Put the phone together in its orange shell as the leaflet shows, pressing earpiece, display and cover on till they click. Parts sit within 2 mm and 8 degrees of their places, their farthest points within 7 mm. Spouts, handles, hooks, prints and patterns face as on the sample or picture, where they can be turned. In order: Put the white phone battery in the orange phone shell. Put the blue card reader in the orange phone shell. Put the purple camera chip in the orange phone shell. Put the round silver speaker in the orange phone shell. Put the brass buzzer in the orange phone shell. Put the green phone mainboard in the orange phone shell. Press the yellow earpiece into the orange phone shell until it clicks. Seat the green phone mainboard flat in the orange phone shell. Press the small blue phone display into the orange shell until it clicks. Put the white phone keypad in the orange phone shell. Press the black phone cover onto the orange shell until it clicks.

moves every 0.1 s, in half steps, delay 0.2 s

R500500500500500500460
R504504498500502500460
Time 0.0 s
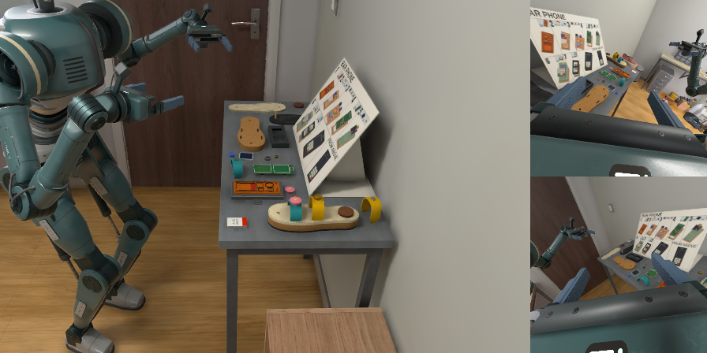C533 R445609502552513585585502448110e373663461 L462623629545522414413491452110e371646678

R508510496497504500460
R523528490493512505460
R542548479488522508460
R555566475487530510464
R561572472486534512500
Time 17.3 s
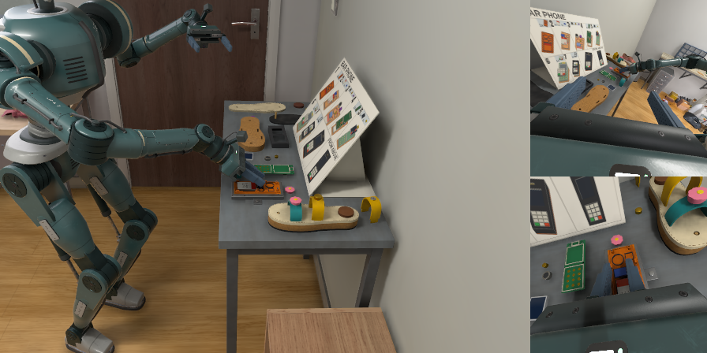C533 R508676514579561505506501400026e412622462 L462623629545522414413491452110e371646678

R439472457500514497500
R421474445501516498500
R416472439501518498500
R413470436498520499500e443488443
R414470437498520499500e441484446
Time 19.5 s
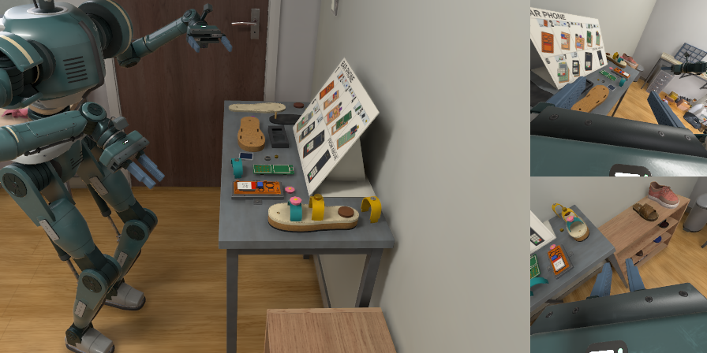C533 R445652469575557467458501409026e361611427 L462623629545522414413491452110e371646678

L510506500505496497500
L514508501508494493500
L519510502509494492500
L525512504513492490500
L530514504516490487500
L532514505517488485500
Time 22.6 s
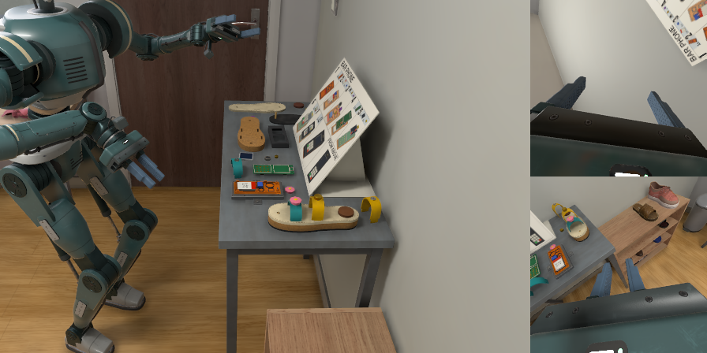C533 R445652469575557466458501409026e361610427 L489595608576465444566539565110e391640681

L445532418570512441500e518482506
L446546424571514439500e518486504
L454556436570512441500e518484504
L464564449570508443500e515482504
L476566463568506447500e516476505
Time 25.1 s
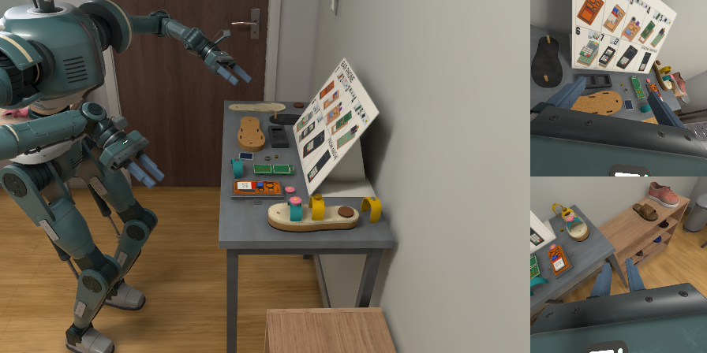C533 R445652469575557467458501409026e361610427 L489638601579547461467479408110e404616685

L512490520516498487500
L509490515513498490500
L507492511511498493500
L505494507508498493500
hold
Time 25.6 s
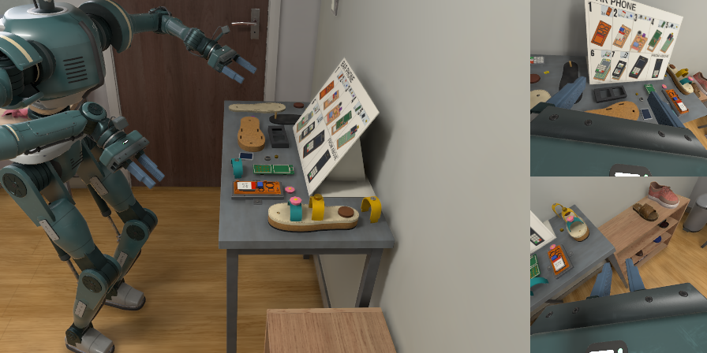C533 R445652469575557467458501409026e361610427 L493635606586542470468497405110e404615686

hold
L500500500
hold
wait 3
Le498514499
Le495540493
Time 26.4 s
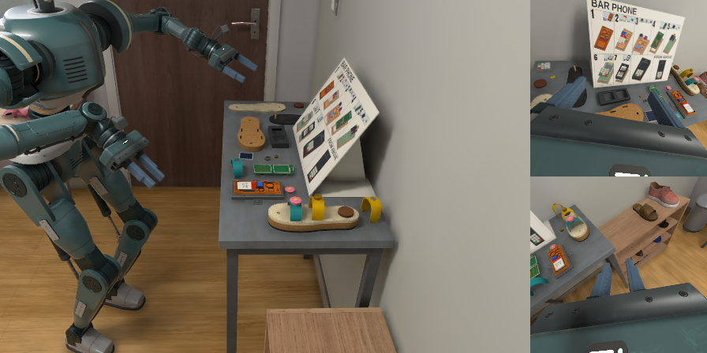C533 R445652469575557467458501409026e361610427 L493635607587541471469500405110e404615685

Le494558488
Le492568484
L500502500e493576477
Le494580469
Le494582462
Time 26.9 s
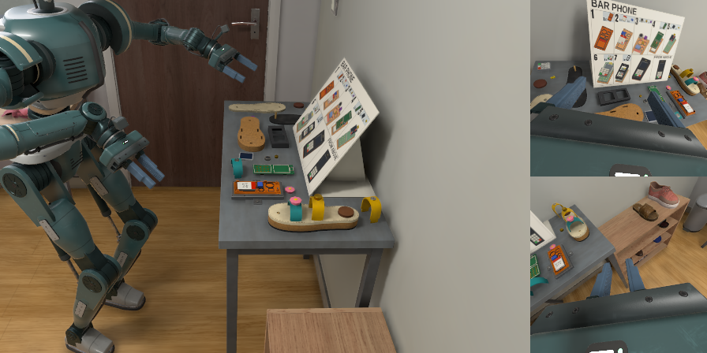C533 R445652469575557467458501409026e361610427 L493635607587541471469500405110e403629682

Le494582457
Le494580449
Le496576443
L500502500e498568442
L500502500500500500500e498544460
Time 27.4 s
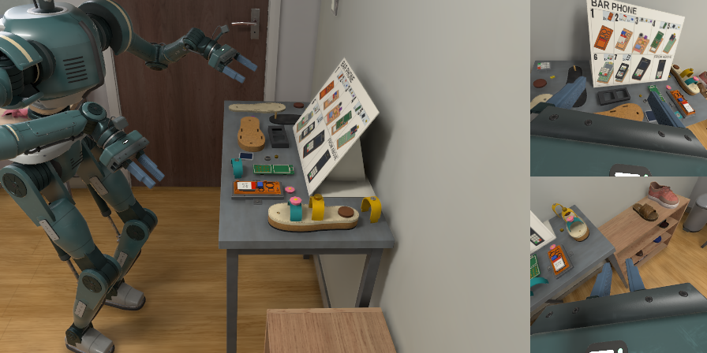C533 R445652469575557466458501409026e361610427 L493635607587541471469500405110e401650670

Le501518483
L500498500
hold
hold
L500504503500504500460
L501510508500508503460
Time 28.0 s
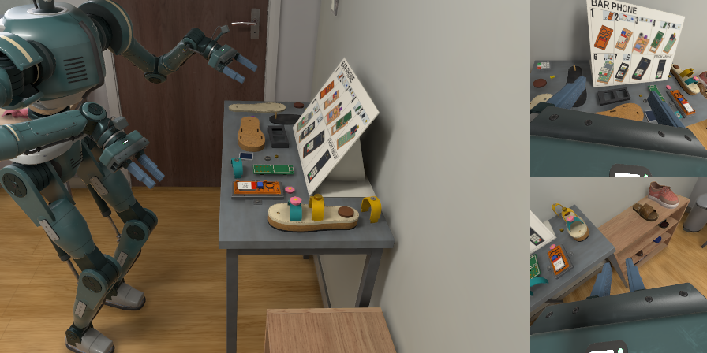C533 R445652469575557467458501409026e361610427 L493635607587541472469500405110e401656665

L504524518503518505460
L506534525503526505460
L506542531504532508460
L507544533504536508460
L508544535505536507460
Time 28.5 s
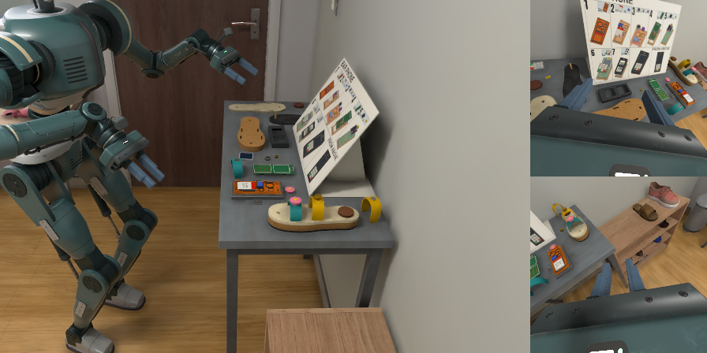C533 R445652469575557467458501409026e361610427 L494641611580544460455500411079e395650673

L508546535505536507460
L508546535507538508464
L507546533507538508500
L505546532506538505500
L504546534506538505500
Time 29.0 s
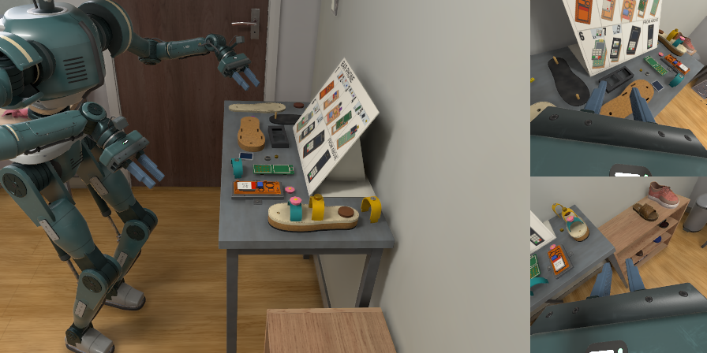C533 R445652469575557467458501409026e361610427 L496653620560552439429500430034e395642678

L505546535509536505500
L505546535509536505500
L505548532508534503500
L505546529508532503500
L504542521506524502500
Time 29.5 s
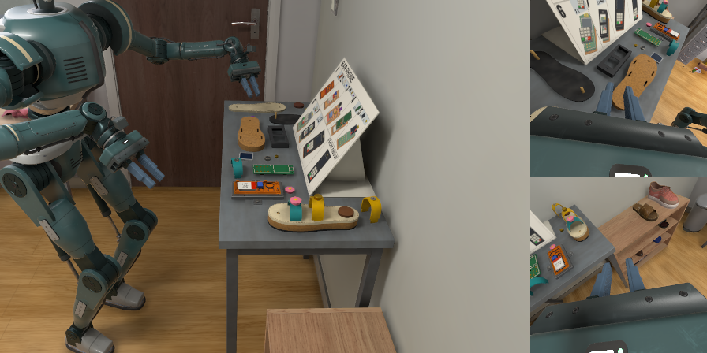C533 R445652469575557467458501409026e361610427 L497665629535558427410500457020e405641675

L503536512504514501500
L501526506503506500500
L500514503
hold
hold
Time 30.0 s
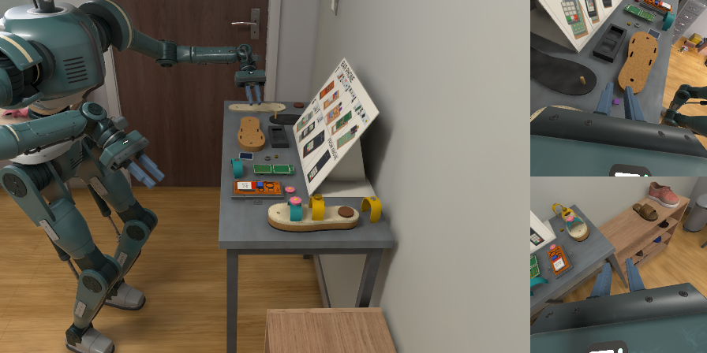C533 R445652469575557467458501409026e361610427 L498674633522561424404500472020e411642672

hold
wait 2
L495506496
L491514495
L491528495
L495538496500502500500
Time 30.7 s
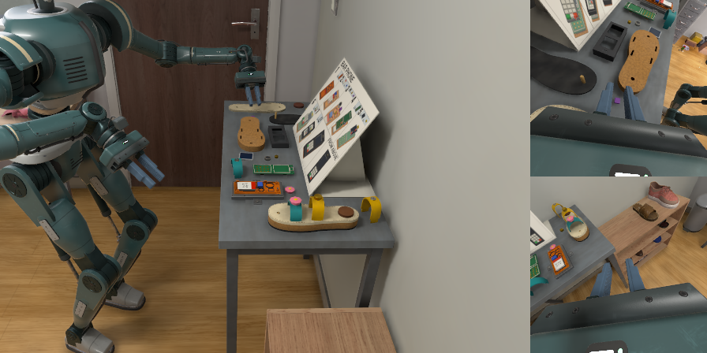C533 R445652469575557467458501409026e361610427 L498675633523562425404500471020e410642672

L497542498
L500540500
L500534500
L500526500
L500516500
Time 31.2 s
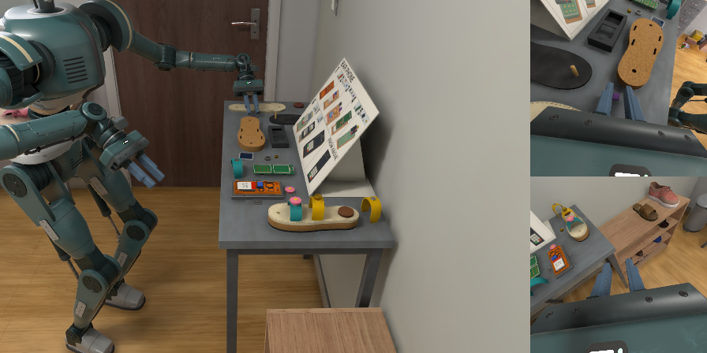C533 R445652469575557467458501409026e361610427 L497684632522562424404500472020e410645670

hold
L502510501
hold
hold
L502502501
L502494501502498501497
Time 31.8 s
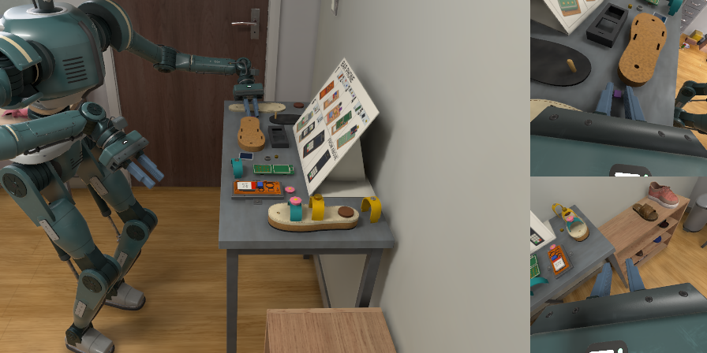C533 R445652469575557467458501409026e361610427 L496686632522561424404500473020e410647669

L502492501
L500492500502500501497
hold
L500500500500500500497
L500500500
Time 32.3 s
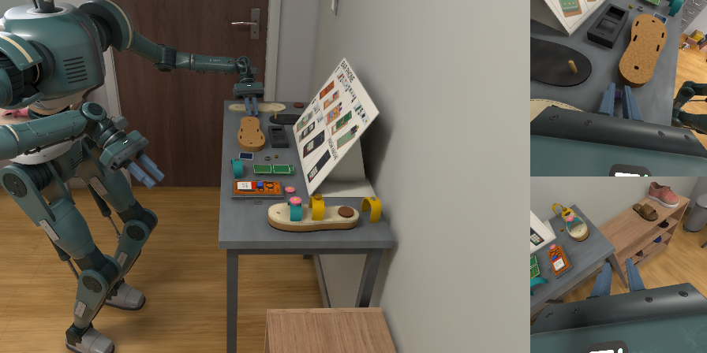C533 R445652469575557467458501409026e361610427 L497685632521562425404499472014e410646669

L500500500500500500497
hold
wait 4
L500488500
L501472498
L501450493500498500500e495490509
